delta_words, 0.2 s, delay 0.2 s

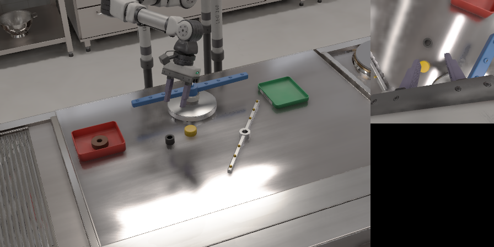R -77 1029 1497, -24 90 -35, -83 -1 55, 49. Camera 1152, -3 60 80, 100 4 0

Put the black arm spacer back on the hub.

R left 20 down 47 near 52 ccw 8
